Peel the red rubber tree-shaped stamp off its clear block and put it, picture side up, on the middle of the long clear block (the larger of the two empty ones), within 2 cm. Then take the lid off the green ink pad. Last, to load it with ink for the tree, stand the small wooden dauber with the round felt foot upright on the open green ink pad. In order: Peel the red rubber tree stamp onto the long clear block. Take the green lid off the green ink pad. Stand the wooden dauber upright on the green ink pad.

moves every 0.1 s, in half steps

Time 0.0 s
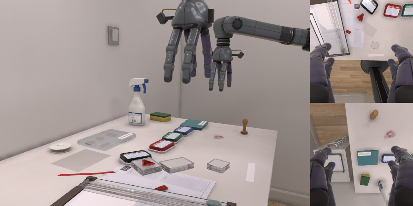C511 R576534550500600500455500411151t522413676i522587676m478587676r478413676e683481555 L522512416500600500545500589151t522588676i522412676m478412676r478588676e579462328

hold
R500504500 L500504500
R500518500e500518500 L500518500e500518500
R500534500e500536500 L500534500e500536500
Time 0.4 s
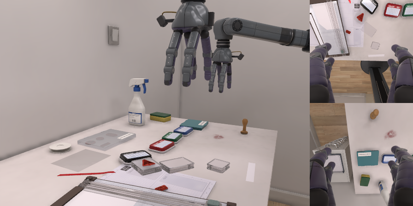C511 R576537550500600500455500411151t522413676i522587676m478587676r478413676e683482555 L522515416500600500545500589151t522588676i522412676m478412676r478588676e579463328

R500548500e500544500 L500546500e500544500
R500552500e502546501 L500552500e501544498
R501550498e500546500 L500550500e500546500
R500544500e500544500 L500542500e500546500
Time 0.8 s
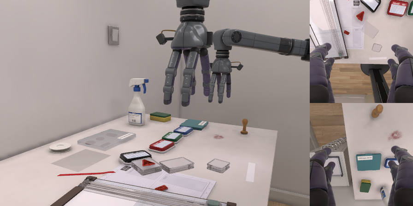C511 R576548550500600500455500411151t522413676i522587676m478587676r478413676e684492555 L522526416500600500545500589151t522588676i522412676m478412676r478588676e579473328

R500540500e500544500 L500540500e500544500
R500534500e500540500 L500534500e500540500
R500520500e500528500 L500520500e500528500
hold
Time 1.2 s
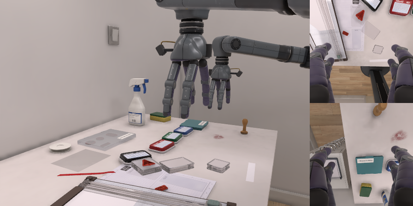C511 R576554550500600500455500411151t522413676i522587676m478587676r478413676e683501555 L522532416500600500545500589151t522588676i522412676m478412676r478588676e579481328

hold
hold
hold
R500500500
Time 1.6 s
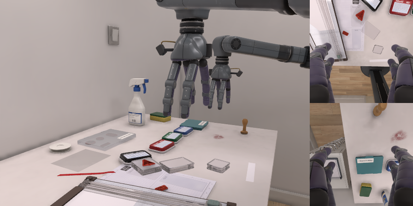C511 R576554550500600500455500411151t522413676i522587676m478587676r478413676e683501555 L522532416500600500545500589151t522588676i522412676m478412676r478588676e579481328

hold
hold
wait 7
R495500496500494500500t500508500i500492500m500492500r500508500 L498502499500504500500t500492500i500508500m500508500r500491500
R492498491500488500500t500512500i500488500m500488500r500512500 L494504501500508500500t500488500i500512500m500512500r500488500
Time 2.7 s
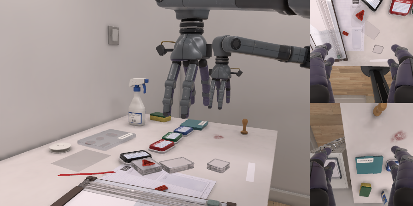C511 R575554550500600500457500410151t522415676i522585676m478585676r478415676e683501555 L522532416500600500546500589151t522586676i522414676m478414676r478585676e579482328

R482498484500482500500t500511500i500489500m500489500r500511500 L489510501500512500500t500489500i500511500m500511500r500489500
R473498476500478500500t500508499i500490499m500490499r500510499 L485514503500516500500t500492500i500511500m500511500r500489500
R465496470500476500500t500505500i500489500m500489500r500511500 L480518502500518500500t500495500i500511500m500511500r500489500
R462494468500476500500t500505500i500489500m500489500r500511500 L478520503500518500500t500495500i500511500m500511500r500489500
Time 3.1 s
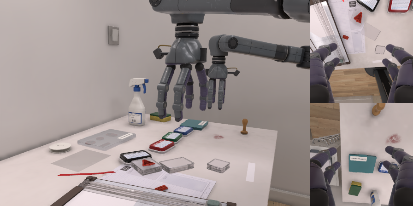C511 R570553545500600500472500404123t522428676i522570676m478570676r478430676e677501553 L519535417500600500556500583123t522572676i522430676m478430676r478570676e578482330

R460494466500476500500t500506500i500488500m500488500r500512500 L478520503500518500500t500494500i500511500m500511500r500489500
R460496466500474500500t500508500i500489500m500489500r500511500 L476520504500518500500t500493500i500511500m500511500r500489500
R460496466502474501500t500508500i500489500m500489500r500511500 L476522504502518501500t500492500i500511500m500511500r500489500
R460494466502476501500t500508500i500489500m500489500r500511500e465492480 L478522503502518501500t500491500i500511500m500511500r500489500
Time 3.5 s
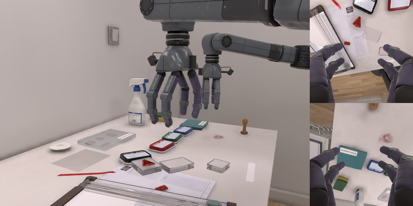C511 R561552537500600500491500400100t522437676i522556676m478556676r478444676e668500549 L513539418501600500567500574101t522564676i522444676m478444676r478556676e576484333

R462494465500476500500t500509500i500495500m500495500r500505500e462490478 L478520503499518502500t500491500i500512499m500512499r500488499
R462494465500476500500t500509500i500495500m500495500r500505500e465494477 L478520503499518502500t500491500i500512493m500512493r500488493
R460496466499476502500t500509500 L478520505500518500500t500491500i500512487m500512487r500488487
R462496468499476502500t500501500i500494500m500494500r500506500 L479522504502518501500t500491500i500512482m500512482r500488482
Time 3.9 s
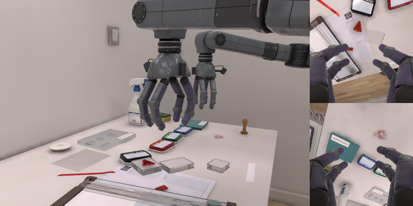C511 R552551530500600500509500400082t522448676i522549676m478549676r478451676e659499544 L508544418500600500577500564074t522552676i522460669m478460669r478540669e574485336

R460496466500476500500t500511499i500479497m500479497r500521497 L480524502500518500500t500489492i500510486m500510486r500490486
R459494465502476501500t500502500i500497500m500497500r500503500 L480522502500518500500t500488487i500503493m500503493r500497493
R460494466502474501500t500502500i500505500m500505500r500495500 L480524502502518501500t500488483i500503498m500503498r500497498
R462494468502474501500 L482526504502516501500t500489488i500501500m500501500r500499500
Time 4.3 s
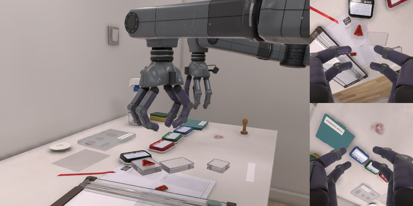C511 R543550522501600500528500404070t522452676i522542676m478542676r478458676e650498537 L504549419501600500585500553050t522537664i522468656m478468656r478532656e573487339

R462494465499476502500 L483524502499516502500t500491499i500509497m500509497r500491497
R462496465499476502500 L485526503499518502500t500505506i500501500m500501500r500499500
R460496466500476500500 L485526503500518500500t500502499
R460496466502476501500e463488456 L488526503500518500500t500500494i500497501m500497501
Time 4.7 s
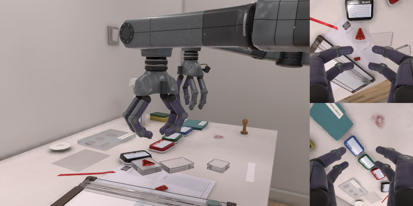C511 R535549515501600500546499411076t522452676i522547676m478547676r478453676e641498528 L500555420500600499591500541044t522535663i522472656m478472656r478528656e572489342

R462498465502476501500e466488456 L489524501502518501500t500495493e499508504
R462502468502476501500 L492524501502518501500t500496497i500508497m500508497r500492497
R462510468499476502500 L493520502500518500500t500491497i500516493m500516493r500484493
R464520469499476502500 L496524499500518500500t500499500i500498501m500498501r500502501
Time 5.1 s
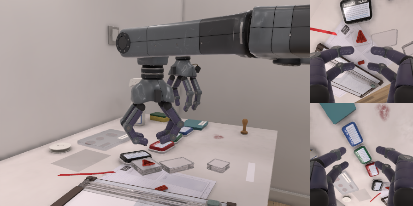C511 R526550507501600500562499421076t522452676i522547676m478547676r478453676e633496517 L498561420500600500596500528031t522528656i522478653m478478653r478522653e571491344

R467526474502474501500 L494520501500518500500r500508503
R475532477502474501500 L497518500500518500500t500504501i500490504m500490504
R482536484502476501500 L499516502500518500500
R487536490500476503500 L500516500500516500500
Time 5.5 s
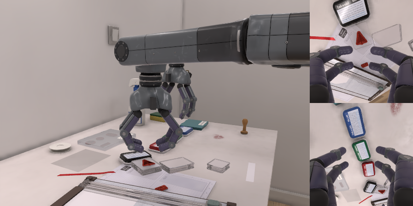C511 R521555503501600500574499433076t522452676i522547676m478547676r478453676e628499507 L497565420501600500599500516039t522529656i522471656m478471656r478529656e571493344

R492532494499476502500 L500514500500514500500
R497530498500476500500 L500512500500510500500
R498526499500476500500 L500508500
R498522499500476500500 L500508500
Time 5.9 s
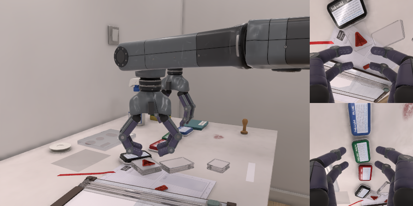C511 R519563501500600500587500450076t522452676i522547676m478547676r478453676e627502506 L497568420501600500600499506040t522530656i522471656m478471656r478530656e571494345

R500518500500480500500 L500506500
R500514500500486500500 L500506500
R500508500
R500504500 L500502500
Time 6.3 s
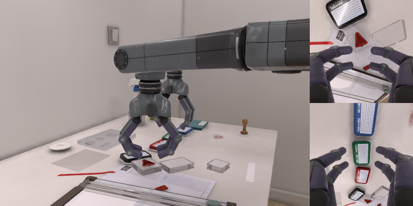C511 R519566501501600500592499460076t522452676i522547676m478547676r478453676e627503505 L497569420501600500600499507040t522530656i522471656m478471656r478530656e571495345

R500502500
hold
R501500498
hold
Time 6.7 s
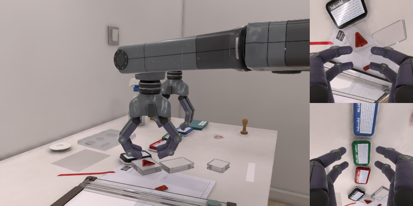C511 R519567501500600500592500460076t522452676i522547676m478547676r478453676e627504505 L497569420501600500600499507040t522530656i522471656m478471656r478530656e571495345

hold
L500508503500502503500
L499518504500504503500
L499528504500504500500
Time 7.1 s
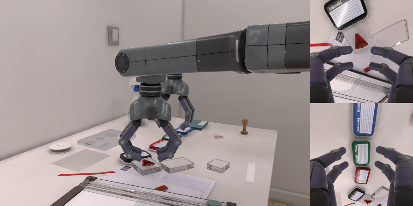C511 R519567501500600500592500460076t522452676i522547676m478547676r478453676e627504505 L497572421500600500600500505040t522530656i522471656m478471656r478530656e571496345

L499534507
L501532506500502500500
L500526503
L499516502
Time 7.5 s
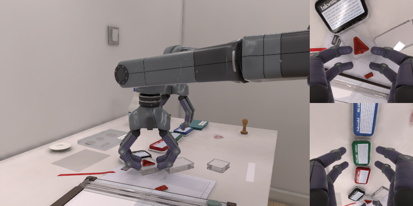C511 R519567501500600500592500460076t522452676i522547676m478547676r478453676e627504505 L497578422500600500600500504040t522530656i522471656m478471656r478530656e570498346

L500508500
hold
hold
L500500500
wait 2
L502502501
L502504501
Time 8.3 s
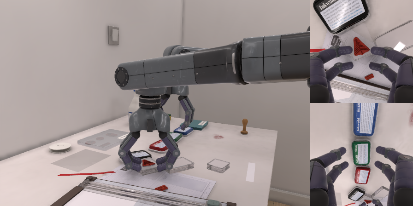C511 R519567501500600500592500460076t522452676i522547676m478547676r478453676e627504505 L497579422500600500600500504040t522529656i522471656m478471656r478530656e570499346

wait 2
Lt500493500i500505500m500505500r500495500
hold
Li500505500m500505500r500495500
Lt500502500i500499500m500505500r500495500
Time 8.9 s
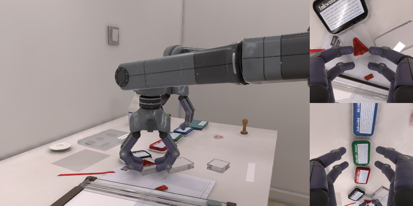C511 R519567501500600500592500460076t522452676i522547676m478547676r478453676e627504505 L497579422500600500600500504032t522525656i522473656m478475656r478525656e570499346

Lt500503500m500505500r500495500
Lm500505500r500495500
Lm500505500r500495500
Lm500505500r500495500
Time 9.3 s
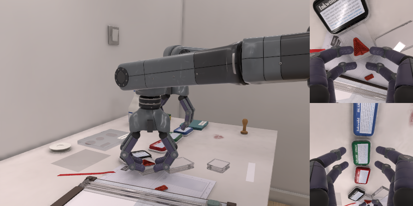C511 R519567501500600500592500460076t522452676i522547676m478547676r478453676e627504505 L497579422500600500600500504035t522527655i522473655m478480656r478520656e570499346

Lm500505500r500495500
Lm500505500r500495500
Lm500505500r500495500
Lm500505500r500495500
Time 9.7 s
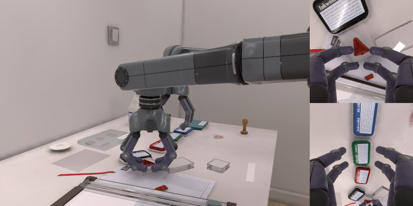C511 R519567501500600500592500460076t522452676i522547676m478547676r478453676e627504505 L497579422500600500600500504035t522527655i522473655m478486656r478515656e570499346

Lm500505500r500495500
Lm500505500r500495500
Lm500505500r500495500
Lt500493499i500505499m500504497r500496497
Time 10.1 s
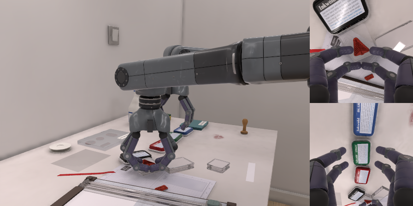C511 R519567501500600500592500460076t522452676i522547676m478547676r478453676e627504505 L497579422500600500600500504035t522527655i522473655m478491656r478509656e570499346

Lt500490498i500511497m500509494r500491494
Lt500492498i500508497m500506495r500494495
Lt500496499i500505498m500503498r500497498
Lt500496499
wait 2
L498504499500500490500
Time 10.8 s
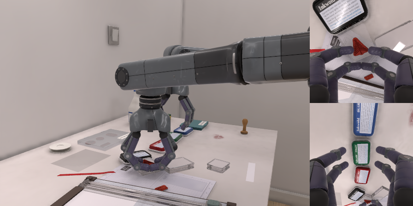C511 R519567501500600500592500460076t522452676i522547676m478547676r478453676e627504505 L497579422500600500600500504031t522524656i522474655m478493655r478508655e570499346

L497504498500500480500
L496504499499500482500
L497504500500500484500
L498502499500500484500
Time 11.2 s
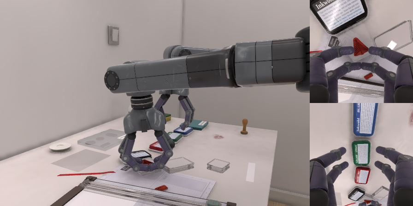C511 R519567501500600500592500460076t522452676i522547676m478547676r478453676e627504505 L497579422513599501599487503030t522524657i522475654m478493655r478508655e569501353

L498502499500500484500
L498502499500500484500t500494497i500504501m500504498r500496498
L498502499500500484500
L498504499500500484500t500493496i500505500m500505497r500494497
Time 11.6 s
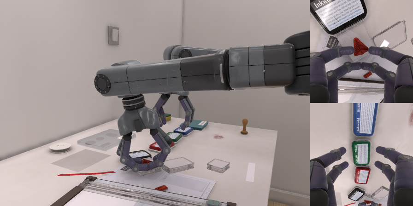C511 R519567501500600500592500460076t522452676i522547676m478547676r478453676e627504505 L497578422524597501597476503030t522524657i522475654m478493655r478508655e568503361

L498504499498500486500
L500498500t500492495i500507499m500507496r500493496
L500490500
L501478498498500509500t500491495i500509498m500508495r500492495
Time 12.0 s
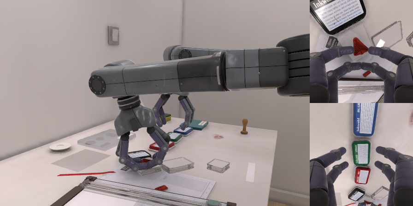C511 R519567501500600500592500460076t522452676i522547676m478547676r478453676e627504505 L497577422529596501596471503030t522523656i522474656m478493655r478507655e568504366

L503470500498500522500
L506472499499500527500t500490495i500514495m500511494r500489494
L504480501500500526500i500516494m500512494r500488494
L502490501500500516500t500490495i500517492m500513493r500487493
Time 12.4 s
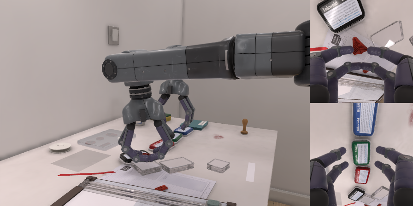C511 R519567501500600500592500460076t522452676i522547676m478547676r478453676e627504505 L497572422514599500599486503029t522522655i522473657m478493655r478507655e569498352

hold
hold
hold
L519500502e505492484
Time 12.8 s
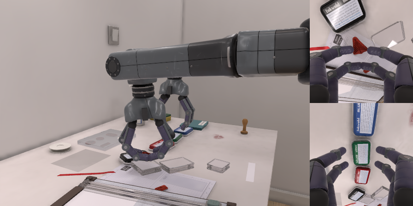C511 R519567501500600500592499460076t522452676i522547676m478547676r478453676e627504505 L496572422509600500600491503029t522522656i522473657m478493655r478507655e569498351

L542502505e508486471
Re499494504 L562502508e511490457
L577504512500500500500
L579508513
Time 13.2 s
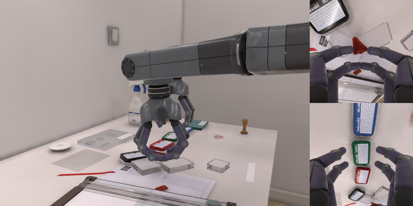C511 R519567501500600500592500460076t522452676i522547676m478547676r478453676e627503505 L509572424508600500600492503029t522522656i522473657m478493655r478507655e571495342

L569514509
L543518506
L518520504
L506514502
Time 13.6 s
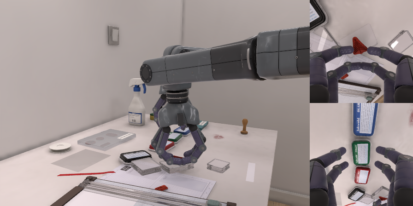C511 R519567501500600500592499460076t522452676i522547676m478547676r478453676e627503505 L519576425508600500600492504029t522522656i522473657m478493655r478507655e573496338

hold
hold
L500498500t500490496i500518491
L500500500
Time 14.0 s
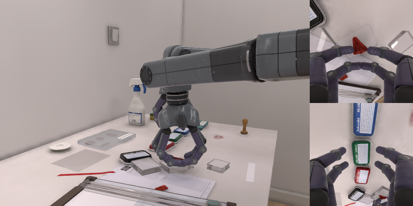C511 R519567501500600500592500460076t522452676i522547676m478547676r478453676e627503505 L519577425509600500600491503029t522522656i522473657m478493655r478507655e572497338

L498506503
L498512506
L499512504
L500510500
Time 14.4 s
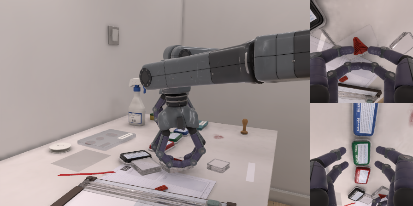C511 R519567501500600500592500460076t522452676i522547676m478547676r478453676e627503505 L519578426509600500600491503029t522523658i522475656m478493655r478507655e572497339

Lt500488492i500515493
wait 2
L500500500500500500500
hold
Li500514495
hold
Lt500492495i500509497m500508495r500492495
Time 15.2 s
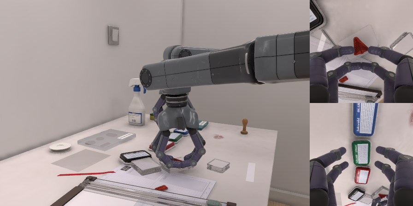C511 R519567501500600500592500460076t522452676i522547676m478547676r478453676e627503505 L519578426508600500600492503029t522523658i522475655m478493655r478507655e572497339

Lt500499499i500502499m500502499r500498499
Lt500501500i500499500m500499500r500501500
Lt500503500i500497500m500497500r500503500
Lt500504500i500496500m500496500r500504500
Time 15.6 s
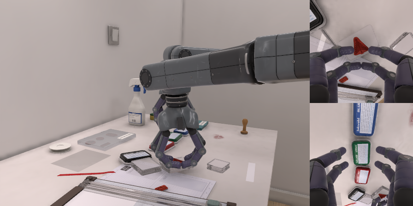C511 R519567501500600500592500460076t522452676i522547676m478547676r478453676e627503505 L519578426508600500600492503032t522525658i522474655m478491656r478509656e572497339

Lt500506499i500493501m500490500r500510500
Lt500507499i500489508m500481500r500519500
Lt500503498i500493504
L500498500t500500499i500497501
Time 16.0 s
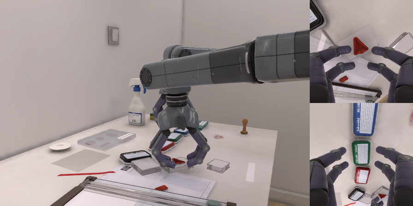C511 R519567501500600500592500460076t522452676i522547676m478547676r478453676e627503505 L519578426508600501600492503045t522531657i522467659m478474656r478527656e572497339

L498500499t500498499i500497499
R500504500 L498490499
R500510500 L501468498499500502500t500499500i500498499
R502518501 L506448499i500501498
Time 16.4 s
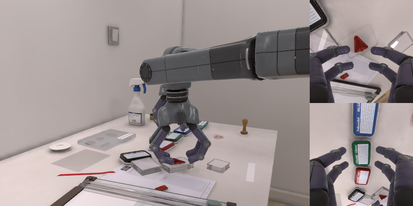C511 R519568501500600500592499460076t522452676i522547676m478547676r478453676e627503505 L519573426508600500600492503046t522530656i522465657m478471656r478529656e572496338

R503528500 L511432496499500504500i500504498
R501534498502502501500 L516426492501500506500i500506499
R501534498 L524424489501500506500
R500528500 L534428486499500504500
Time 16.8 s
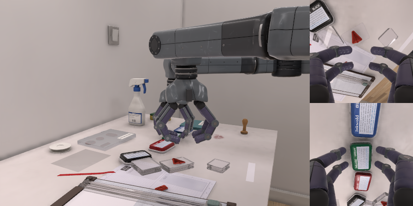C511 R519575501500600500591500459076t522452676i522547676m478547676r478453676e627507506 L523558424503600501600497503040t522529656i522470656m478471656r478529656e575492333

R500524500 L539432483499500504500
R500518500 L536440483499500504500e518476471
R500510500 L526458487
R500506500 L516476492499500502500
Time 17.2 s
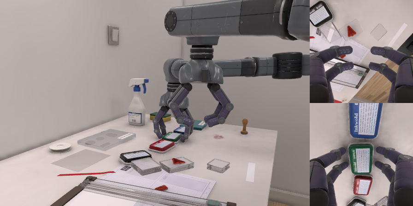C511 R519579501500600500591500459076t522452676i522547676m478547676r478453676e627509505 L530546420500600500600500503039t522529656i522471656m478471656r478529656e578487327

hold
L500498500
Rm500501501
Ri500501501r500499501
R500502500t500501500i500499500m500499500r500501500
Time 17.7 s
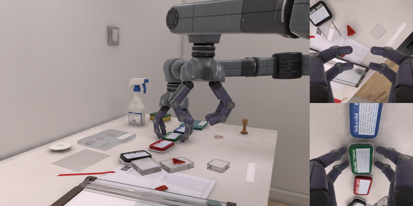C511 R519579501500600500591500459076t522452676i522547676m478547676r478453676e627509505 L530546420500600500600500503039t522529656i522471656m478471656r478529656e579487326

R500498500500500500500t500509499i500488499m500488499r500512499
R500496500t500517498i500476496m500476496r500524496
R500494500t500527494i500462490m500462490r500538490
Ri500469491m500468491r500533491
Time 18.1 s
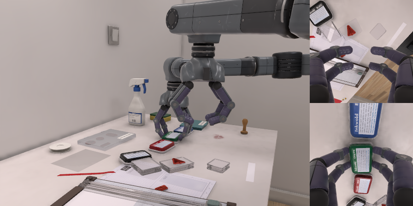C511 R519578501500600500591500459056t522461675i522537675m478537675r478462675e627508506 L530546420500600500600500503039t522529656i522471656m478471656r478529656e579487326

Ri500472492r500530491
Ri500471492r500531491
Rt500521495i500470491m500469491r500532491
Rt500522494i500469490m500468490r500533490
Ri500468490m500467490r500534489
Rt500523493i500466489m500465489r500535488
R500498500t500524493i500465488m500464488r500537488
R500490500
R504474498t500526492i500463487m500462487r500539486
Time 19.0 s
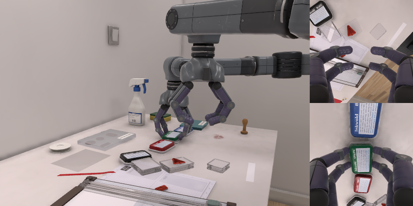C511 R519576501500600500591500459055t522462675i522537675m478537675r478463675e627508506 L530546420500600500600500503039t522529656i522471656m478471656r478529656e579487326

R514454496e513476528
R529452489t500527491i500461486m500460485r500541485
R549472480
R563492475
